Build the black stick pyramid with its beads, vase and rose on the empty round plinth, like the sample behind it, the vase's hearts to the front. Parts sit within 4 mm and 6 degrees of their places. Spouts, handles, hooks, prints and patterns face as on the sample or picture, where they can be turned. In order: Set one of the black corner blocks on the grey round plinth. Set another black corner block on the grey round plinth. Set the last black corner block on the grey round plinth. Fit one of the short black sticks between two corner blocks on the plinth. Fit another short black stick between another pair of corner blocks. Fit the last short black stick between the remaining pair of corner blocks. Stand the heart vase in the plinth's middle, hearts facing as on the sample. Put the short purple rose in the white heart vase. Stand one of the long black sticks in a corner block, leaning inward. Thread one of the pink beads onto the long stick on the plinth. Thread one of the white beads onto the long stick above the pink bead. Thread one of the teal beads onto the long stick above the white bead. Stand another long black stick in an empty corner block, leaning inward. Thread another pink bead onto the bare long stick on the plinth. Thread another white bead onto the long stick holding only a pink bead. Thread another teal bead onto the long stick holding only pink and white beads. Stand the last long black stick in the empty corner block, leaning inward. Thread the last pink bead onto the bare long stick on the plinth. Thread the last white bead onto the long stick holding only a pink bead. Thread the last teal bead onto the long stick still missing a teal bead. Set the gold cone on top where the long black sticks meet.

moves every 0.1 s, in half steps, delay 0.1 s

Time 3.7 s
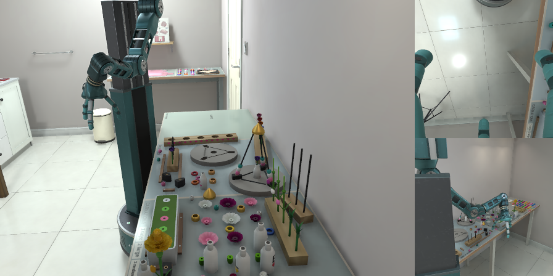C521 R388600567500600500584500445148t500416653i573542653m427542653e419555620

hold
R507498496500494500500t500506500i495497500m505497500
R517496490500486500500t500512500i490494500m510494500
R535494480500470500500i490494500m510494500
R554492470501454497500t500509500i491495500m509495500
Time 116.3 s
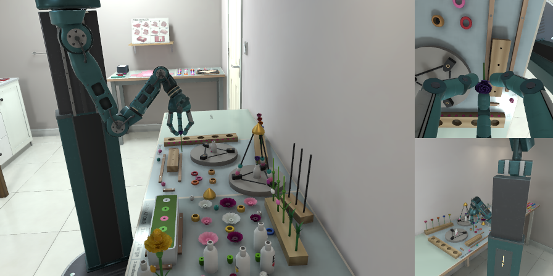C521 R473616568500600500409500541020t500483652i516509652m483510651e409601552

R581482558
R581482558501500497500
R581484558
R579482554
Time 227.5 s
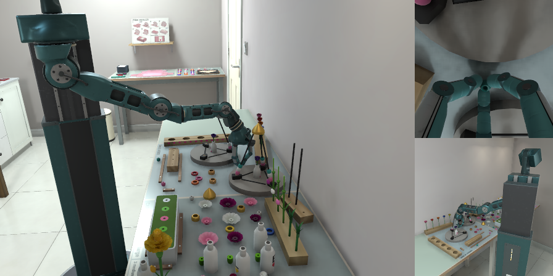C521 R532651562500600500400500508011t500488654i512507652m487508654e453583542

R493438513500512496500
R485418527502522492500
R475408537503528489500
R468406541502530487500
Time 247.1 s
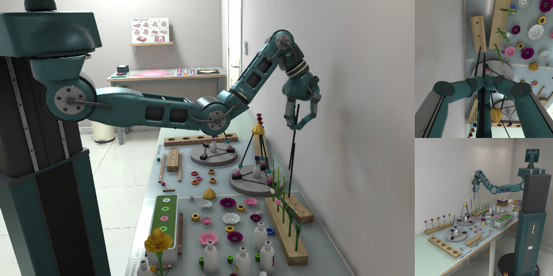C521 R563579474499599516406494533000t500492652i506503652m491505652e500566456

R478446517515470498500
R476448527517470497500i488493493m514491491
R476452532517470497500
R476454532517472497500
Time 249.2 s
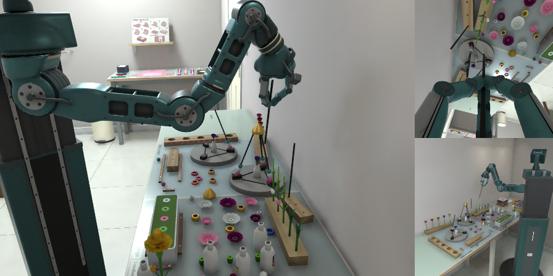C521 R539559461502593536402495519000t500492652i506504652m491505652e482558444

B447504423
B449504427
Rm514491491 B452503433
Rm514491491 B457503439
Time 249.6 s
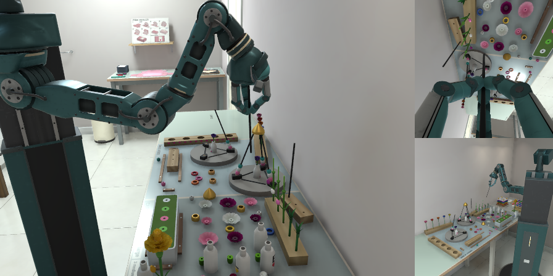C521 R522559445511593534409495541000t500492652i506504652m491505652e464558441

Rm514491491 B462502446
Rm514491491 B469502455
Rm514491491 B476501466
R503502498m514490491 B484501478
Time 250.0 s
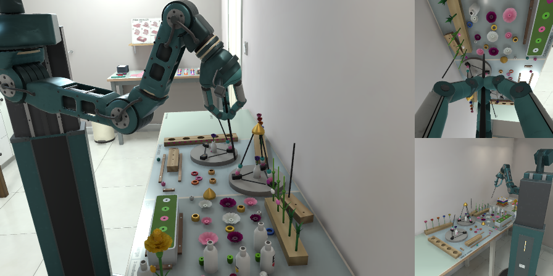C521 R508558436517593532417495556000t500492652i506504652m491505652e450558442

Rm514490491 B492501490
R503502501m514490491 B495501501
R502500499m513490491 B489501514
Rm513490491 B478500529
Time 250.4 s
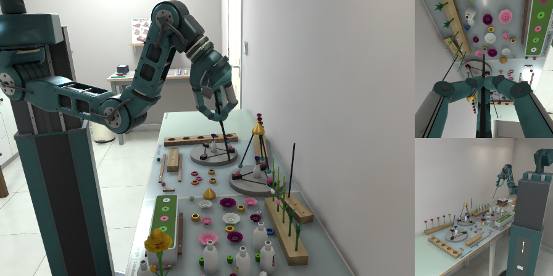C521 R505559436518593531420495559000t500492652i506504652m492505652e447558445

R499496510m513490491 B467499545
Rt499510495m513490491 B458498559
R499496514t499510495i487494492m513490491 B452497568
Rt499510495i487494492m514490491 B447497574
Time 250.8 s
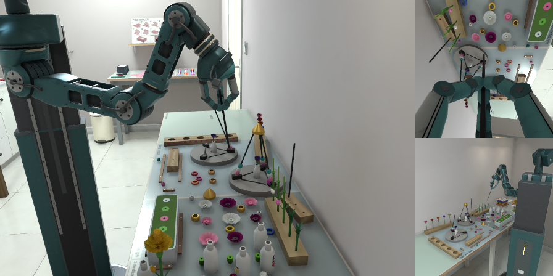C521 R508559465514593534413495550000t500492652i506504652m492505652e449558467

Ri487494492m514490491 B444496577
Ri487494492m514490491 B444496578
R497498502i487494492m513490491 B446496575
Ri487494492m514490491 B449496569
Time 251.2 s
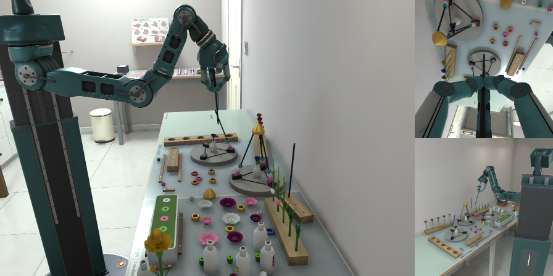C521 R505559520506593535405495530000t500492652i506504652m492505652e446558508

Ri487494492m514490490 B455497561
Ri487494492m514490490 B463497549
Rt499510495i487494492m514490490 B473498536
R503502489t499510495i487494492m513490491 B484498521
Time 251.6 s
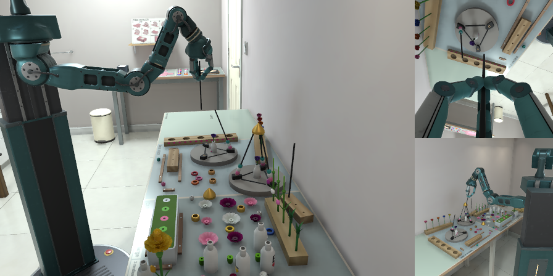C521 R492558565500593535401496511000t500492652i506504652m492505652e437558542

Rt499510495i487494492m513490491 B495499508
R506502490t499510495i487494492m513490491 B507499510
Rt499510495i487494492m513490491 B520499525
R503502498t499510495i487494492m513490491 B532500544
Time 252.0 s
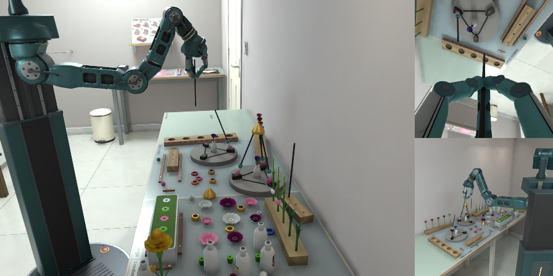C521 R489558573498593536400496507000t500492652i506504652m492505652e435558549

Rt499510495i487494492m513490491 B541501560
Rt499510495i487494492m513490491 B546502567
R504502503t499510495i487494492m513490491 B547502568
Rt499510495i487494492m513490491 B544502564
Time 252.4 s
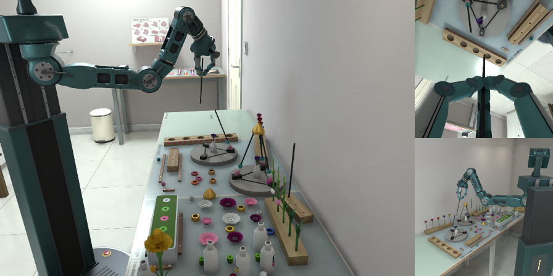C521 R497559585493593535400495491000t500492652i506504652m492505652e447558553

Rt499510495i487494492m513490491 B536501554
Rt499510495i487494492m513490491 B526501540
Rt499510495m513490491 B514500523
R494496501t499510495m513490491
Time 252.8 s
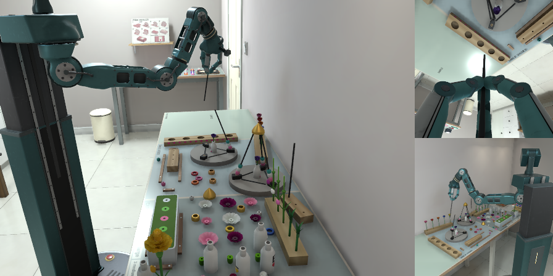C521 R502559600487593534403495476000t500492652i506504652m492505652e458558560

R495496498t499510495m513490491
Rt499510494i487494492m513490490
Rt499510494i487494492m513490490
Rt499510495m513490491
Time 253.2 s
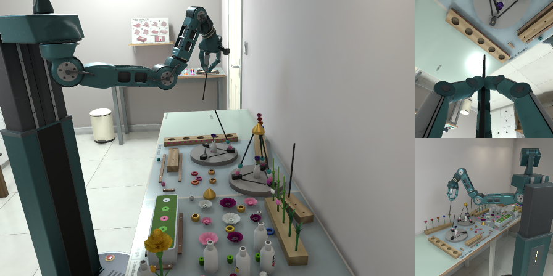C521 R501558602487593533403495474000t500492652i506504652m492505652e458558561

R503502498t499509495i487494492m513490491
Rt499509495i487494492m513490491
Rt499510495i487494492m513490491
Rt499510495i488494492m513490491
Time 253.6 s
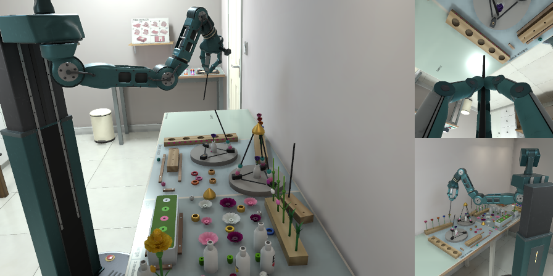C521 R502559601487593533403495475000t500492652i506504652m492505652e459558560

Ri488494492m513490491
R500510500i488494492m513490491
R499526503t499510495i488494493m513490492
R496554505t499510495i488494493m513490491
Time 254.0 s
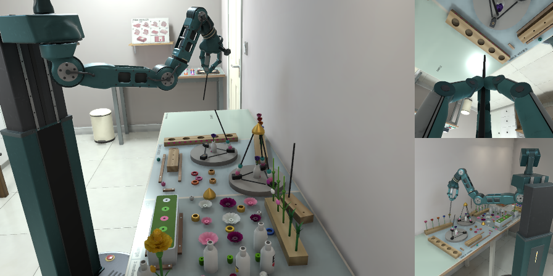C521 R502559601487593533403495475000t500492652i506504652m492505652e458559560

R494582506498498501500t499510495i488494493m513490491
R495600507t499510495i487494493m513490491
R495606507t499510495i487494493m513490491
R492606507t499510495i487494493m513490491
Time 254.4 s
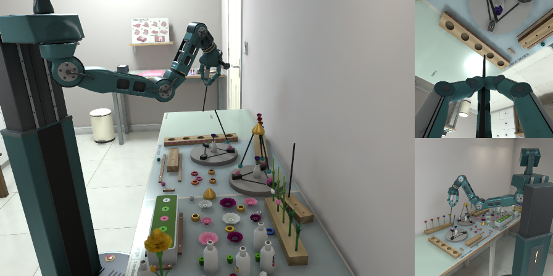C521 R501576602486594533404495474000t500492652i506504652m491505652e455572560

R491602508502498499500t499510495i487494493m513490491
R493586504t499510494i487494492m513490490
R499558498t499510494i487494492m513490490
R502530495t499510495i487494492m513490491
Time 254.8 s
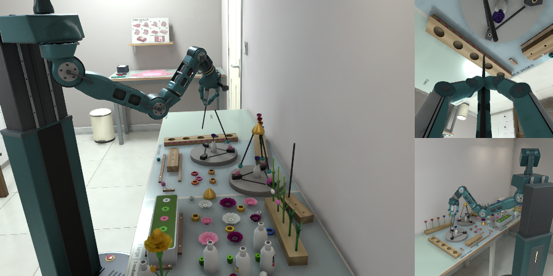C521 R499597603486593533404495473000t500492652i506504653m491505652e448587557

R503512496t499510495i488494493m513490492
Rt499510495i488494493m513490492
Rt499510494i488494492m513490491
Rt499510494i488494492m514489490
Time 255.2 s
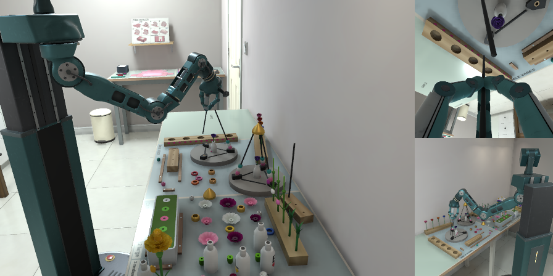C521 R500601603486593533404495473000t500492652i506504652m491505652e446590556

R502504495t499510495i488494493m514489491
R507510487t499510495i488494493m513490491
R512518480t499510495i488494493m513490491
R513524474497500499500t499510495i487494493m513490491
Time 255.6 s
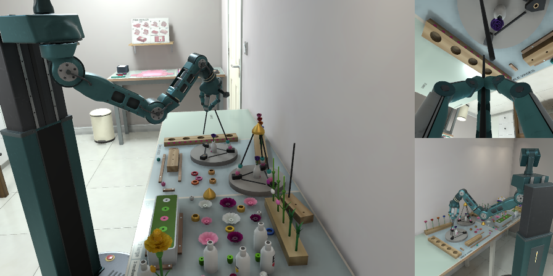C521 R500602602486593533404495473000t500492652i506504652m491505652e446590555

R515524473t499510495i487494493m513490491
R516522475498498501500t499510495i487494493m513490491
R511520482t499510494i487494492m513490490
R502514492t499510494i487494492m513490490
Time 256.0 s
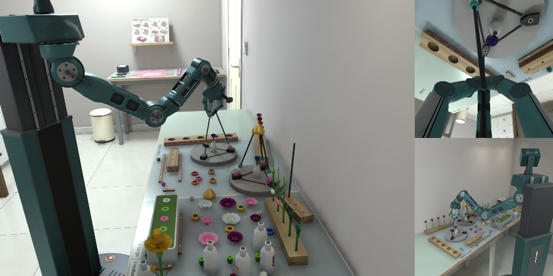C521 R504607596486594532404495472000t500492652i506504653m491505652e447592552

R498506501t499510494i487494492m513490491
R499502503t499510495i488494493m513490492
Rt499510495i488495493m513490492
Rt499510495i488495492m513490491
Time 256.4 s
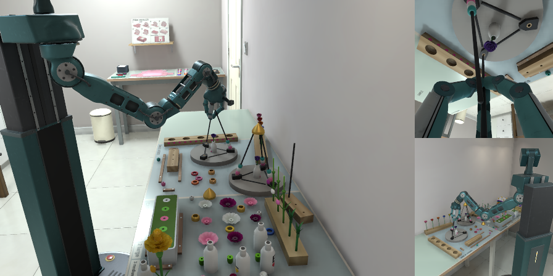C521 R504609595485594531404494472000t500492652i506504652m491505652e446593551

Rt499510495i488495493m514489491
Rt499510495i488495493m514489491
R500502500498500501500t499510495i488495493m514489491
R498506501t499510495i488495493m513490491
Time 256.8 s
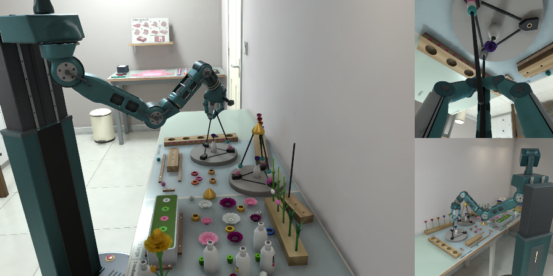C521 R504610595485594531404494472000t500492652i506504652m492505652e446593551

R499506503t499510495i488495493m513490491
R499506503t499510495i488495493m513490491
R498506501t499510495i488495493m513490491
R498508501t499510495i488495493m513490491
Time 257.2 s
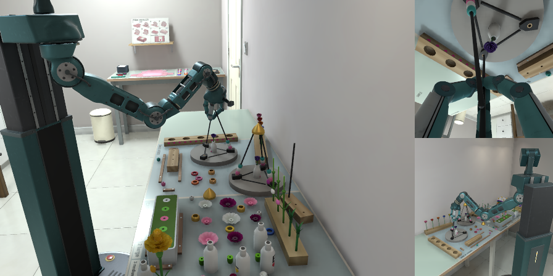C521 R504611596485594531404494472000t500492652i506504652m492505652e446593551

R499508503t499510495i488495493m513490491
R499506503t499510495i488495493m513490491
R500504500t499510495i488495493m513490491
Rt499510495i488495493m513490491
